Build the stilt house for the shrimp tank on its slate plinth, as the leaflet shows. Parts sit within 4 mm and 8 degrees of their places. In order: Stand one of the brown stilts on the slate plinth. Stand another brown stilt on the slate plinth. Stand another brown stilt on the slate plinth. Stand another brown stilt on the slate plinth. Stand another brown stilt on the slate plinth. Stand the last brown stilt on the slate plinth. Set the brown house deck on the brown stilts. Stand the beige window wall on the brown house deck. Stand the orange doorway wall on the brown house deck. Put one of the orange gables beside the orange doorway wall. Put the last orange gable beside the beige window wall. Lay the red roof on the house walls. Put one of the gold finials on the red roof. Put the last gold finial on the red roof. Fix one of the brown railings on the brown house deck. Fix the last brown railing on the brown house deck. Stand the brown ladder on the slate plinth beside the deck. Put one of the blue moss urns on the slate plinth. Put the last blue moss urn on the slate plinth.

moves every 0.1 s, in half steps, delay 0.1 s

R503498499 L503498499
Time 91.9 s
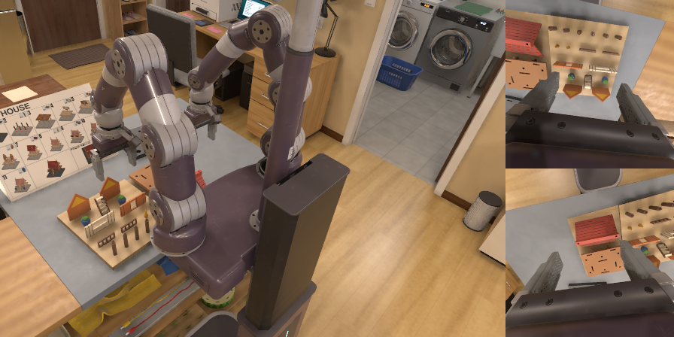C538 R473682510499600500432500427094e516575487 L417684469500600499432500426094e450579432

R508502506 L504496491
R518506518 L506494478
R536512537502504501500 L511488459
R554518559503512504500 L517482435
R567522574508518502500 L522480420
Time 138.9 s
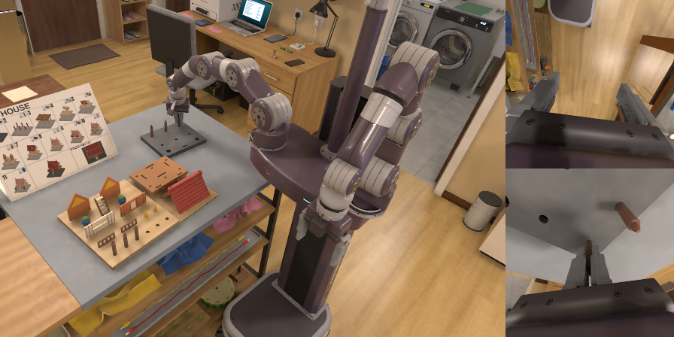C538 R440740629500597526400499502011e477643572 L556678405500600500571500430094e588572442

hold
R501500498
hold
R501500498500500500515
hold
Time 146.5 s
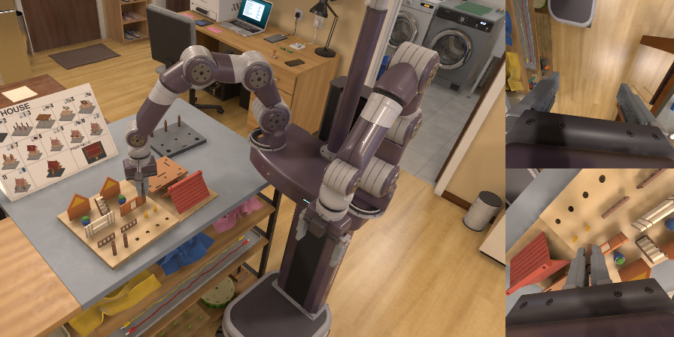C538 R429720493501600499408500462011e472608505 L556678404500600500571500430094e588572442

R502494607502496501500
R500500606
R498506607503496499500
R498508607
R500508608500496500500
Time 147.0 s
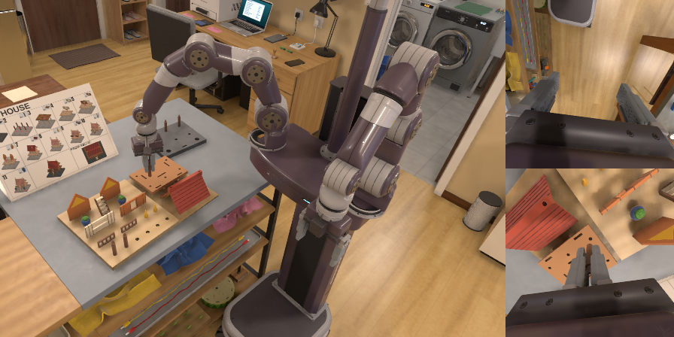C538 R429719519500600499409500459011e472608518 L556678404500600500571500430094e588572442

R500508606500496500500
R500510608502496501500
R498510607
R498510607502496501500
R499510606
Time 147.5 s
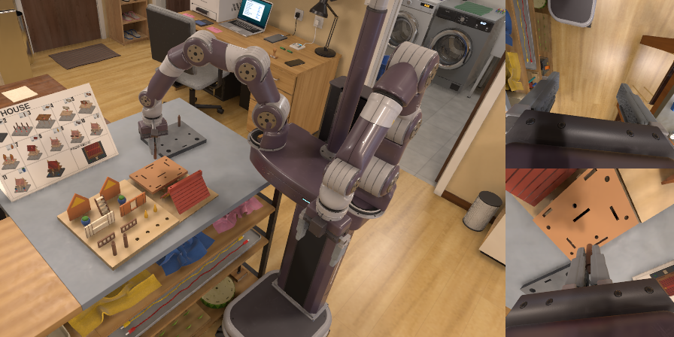C538 R428722549501600499410500456011e471612535 L556678404500600500571500430094e588572442

R498512607502496501500
R498514607502496501500
R499516606502496501500
R500524598
R500534584502498501500
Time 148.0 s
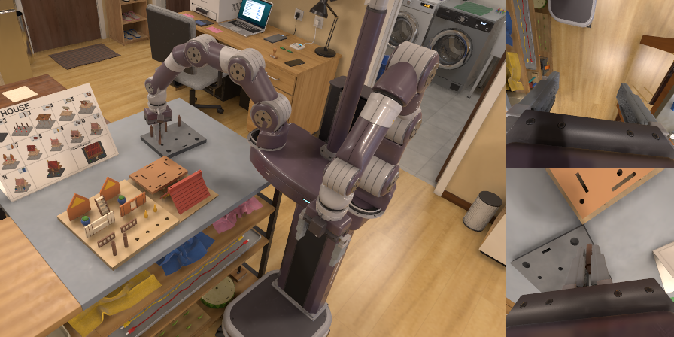C538 R427726578501600498412500453011e470621551 L556678405500600500571500430094e588572442

R499538553
R500534520
R501520503
hold
hold
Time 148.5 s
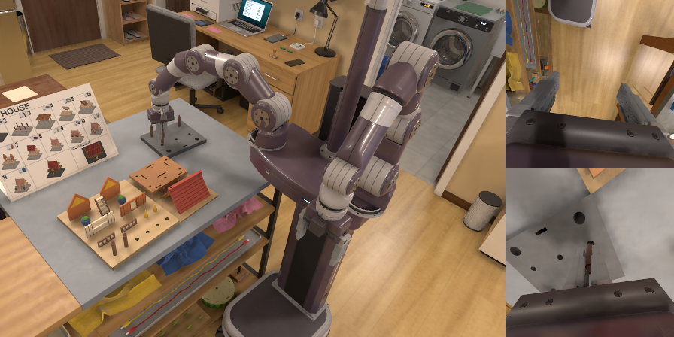C538 R427735590500600499412500452011e470632559 L556678405500600500571500430094e588572442

hold
R500504500
R501508498501500503500
R501508498
R503506499
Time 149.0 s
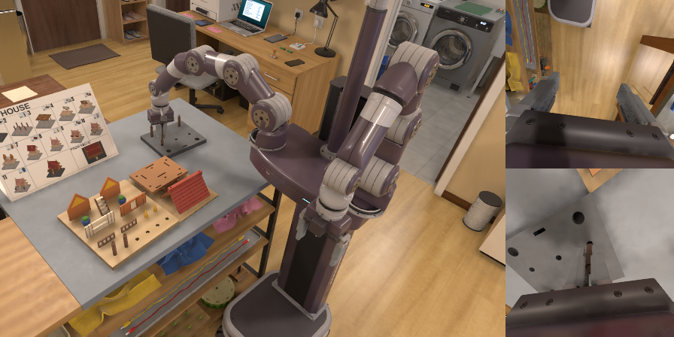C538 R427736590500600500412499452011e469632559 L556678405500600500571500430094e588572442

R503506499
R503510499
R501516498
R501518498
R503512499
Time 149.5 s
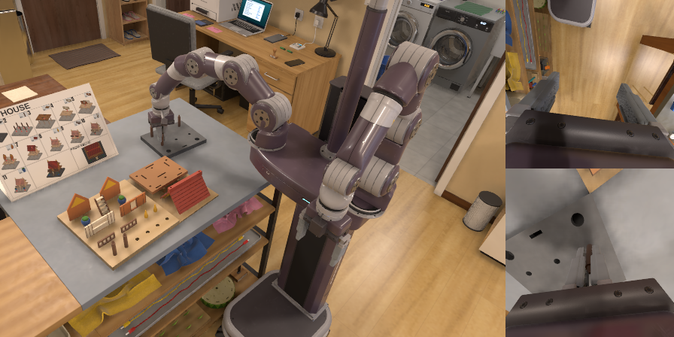C538 R427740590499600500412499452011e469636559 L556678405500600500571500430094e588572442

R503502499
hold
hold
R503498499500500500515
hold
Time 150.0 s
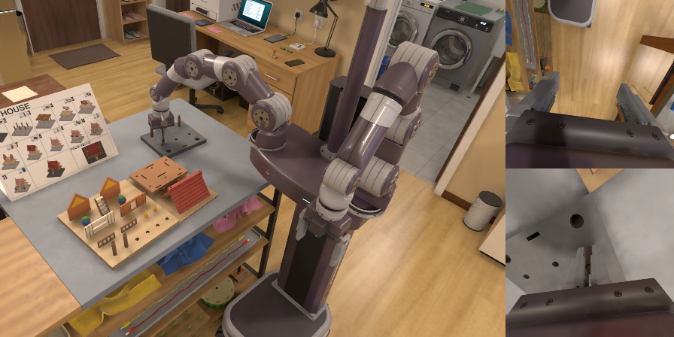C538 R427741590499600500412499452019e469636559 L556678405500600500571500430094e588572442

hold
hold
R500488500
R500474500
R501456498
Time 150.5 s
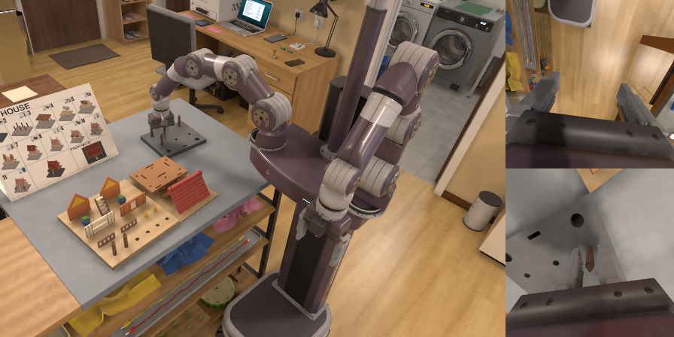C538 R427739590499600500412499452026e469636559 L556678405500600500571500430094e588572442

R503438499
R502432486
R502432463501498498500
R501450436
R499476409498498499500
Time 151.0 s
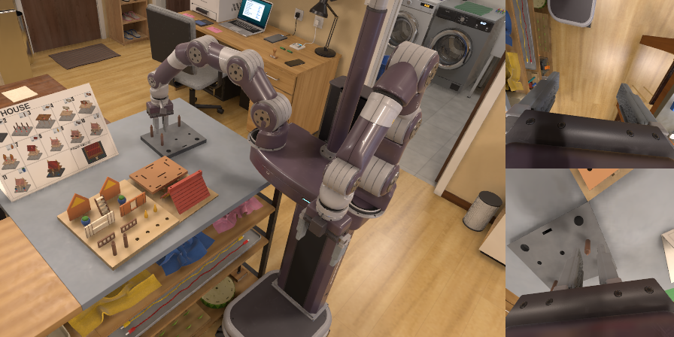C538 R427723582499600501413500451026e471620553 L556678405500600500571500430094e588572442

R498494393498498499500
R497498390500498500500
R499498391500496500500
R499498389
R499500389498498499500
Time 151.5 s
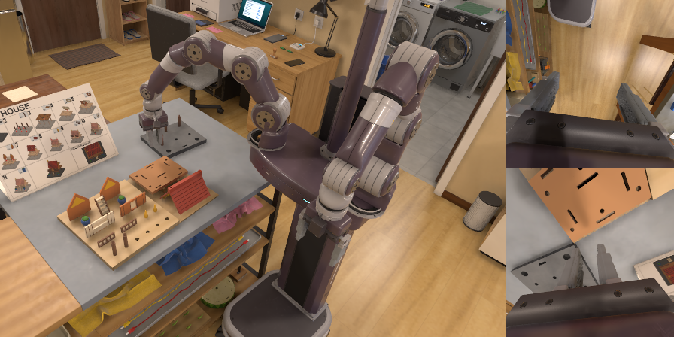C538 R426722553499600501414500449026e470613537 L556678404500600500571500430094e588572442

R499500391498498499500
R499500389497496501500
R498498388
R499498389498498499500
R499498389498498499500
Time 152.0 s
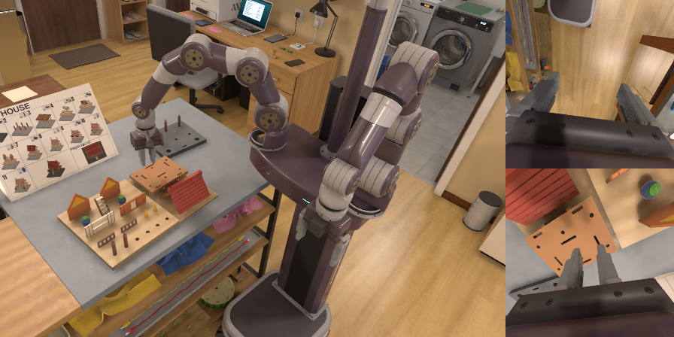C538 R425722526499600500415500447026e469611523 L556678404500600500571500430094e588572442

R499498389499496502500
R499498391
R498498388498498499500
R497500390498498499500
R497500390497496501500
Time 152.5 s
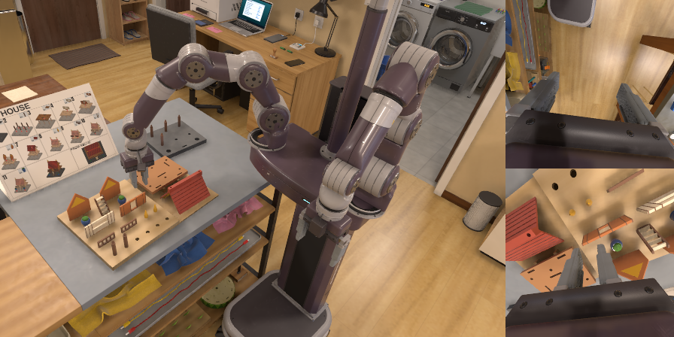C538 R424722493500600501416500445026e469612503 L556678404500600500571500430094e588572442

R499498391
R499498391497498501500
R499500391497496501500
R499502391
R498506393498498499500
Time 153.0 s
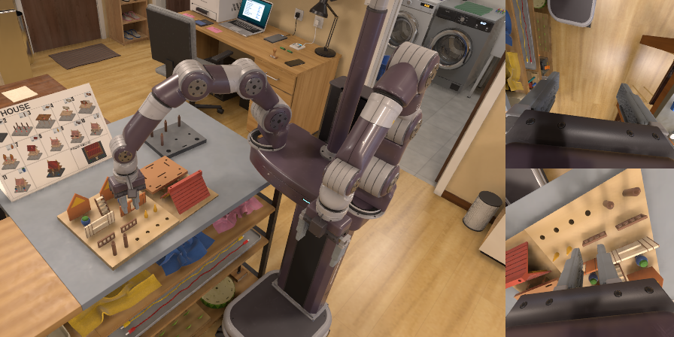C538 R423722467499600500418499443026e469616490 L556678404500600500571500430094e588572442

R498514415498498499500
R501524452
R500524480
R500512496
hold
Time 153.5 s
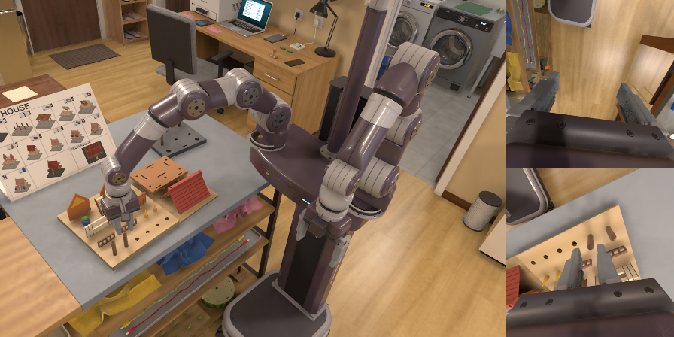C538 R422727451500600500418500442026e469625479 L556679404500600500571500430094e588572442

hold
hold
R500512500
R500530500
R502548501
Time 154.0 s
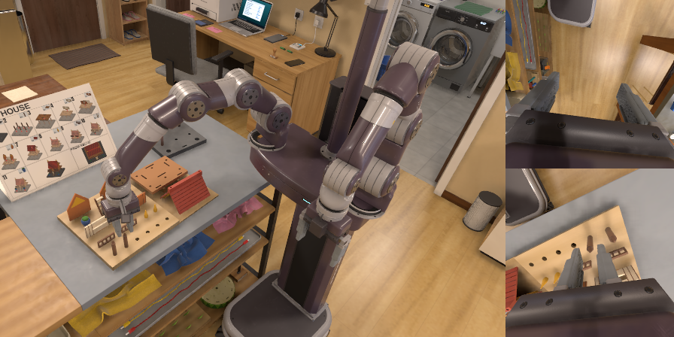C538 R422730451500600499418499442026e468628479 L556678404500600500571500430094e588572442

R502554501
R502544501
R502528501499500502500
R502512501
hold
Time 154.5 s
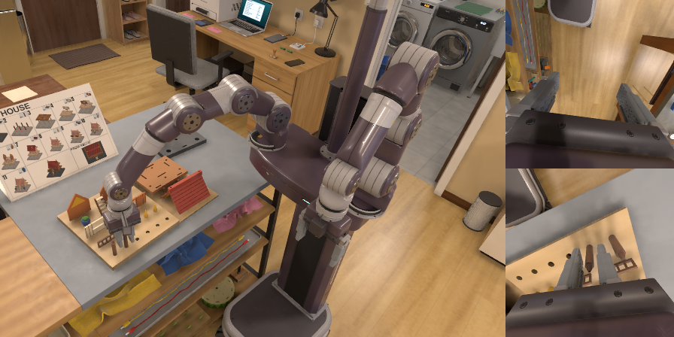C538 R422741451500600499418499442026e466635478 L556678404500600500571500430094e588572442

R502498501
hold
R502498501500500500474
hold
hold
hold
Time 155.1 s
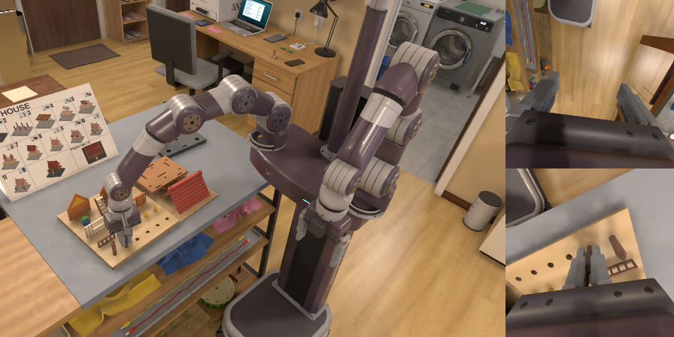C538 R422741451500600499418499442011e466635478 L556678404500600500571500430094e588572442

hold
R502492501
R500484500
R503476499503500499500
R502470501
R502466501
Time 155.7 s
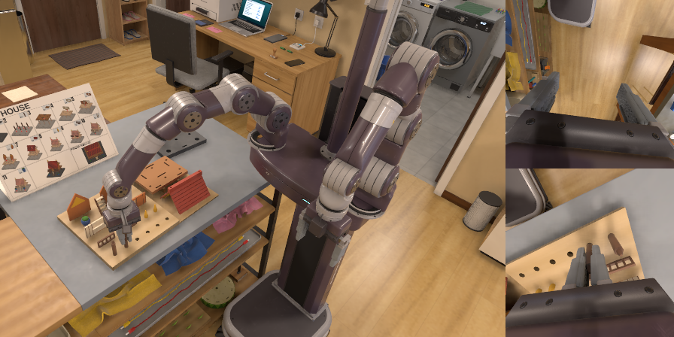C538 R422737451500600500418500442011e466633478 L556678404500600500571500430094e588572442

R503464504
R504458520
R507454541
R513460570
R516470592500502500500
